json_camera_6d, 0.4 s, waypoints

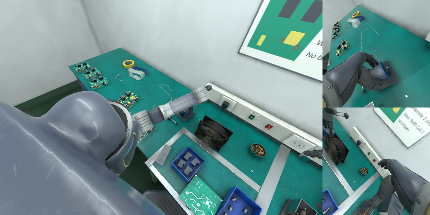R 440 203 362, 6 52 85, 34 -81 47, 96, tips 15 -22 117, 21 116 118, 4 116 120, -13 117 116, -27 111 98. L 161 5 809, 18 63 75, 60 54 -59, 41, tips 15 -17 124, 24 -73 125, 6 -73 125, -10 -43 56, -22 -42 51. Base. Head 46 49. Camera 682, 0 -65 -76
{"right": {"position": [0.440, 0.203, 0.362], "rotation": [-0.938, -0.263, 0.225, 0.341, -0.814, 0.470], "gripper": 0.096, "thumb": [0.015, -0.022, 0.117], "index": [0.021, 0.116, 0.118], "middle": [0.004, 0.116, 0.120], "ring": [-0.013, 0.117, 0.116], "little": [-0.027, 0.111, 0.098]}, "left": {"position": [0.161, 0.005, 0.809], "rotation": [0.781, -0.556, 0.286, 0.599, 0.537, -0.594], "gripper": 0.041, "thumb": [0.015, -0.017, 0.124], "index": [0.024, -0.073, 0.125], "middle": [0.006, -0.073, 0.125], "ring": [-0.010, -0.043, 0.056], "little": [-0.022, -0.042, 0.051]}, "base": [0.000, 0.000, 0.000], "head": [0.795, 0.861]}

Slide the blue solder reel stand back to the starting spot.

{"right": {"position": [0.440, 0.204, 0.361], "rotation": [-0.938, -0.263, 0.225, 0.341, -0.815, 0.469], "gripper": 0.096, "thumb": [0.015, -0.023, 0.117], "index": [0.021, 0.116, 0.118], "middle": [0.004, 0.117, 0.120], "ring": [-0.013, 0.117, 0.116], "little": [-0.028, 0.114, 0.095]}, "left": {"position": [0.159, -0.002, 0.800], "rotation": [0.781, -0.557, 0.283, 0.599, 0.539, -0.593], "gripper": 0.027, "thumb": [0.019, -0.058, 0.110], "index": [0.021, -0.051, 0.119], "middle": [0.005, -0.052, 0.117], "ring": [-0.010, -0.043, 0.056], "little": [-0.022, -0.042, 0.051]}, "base": [0.000, 0.000, 0.000], "head": [0.795, 0.861]}
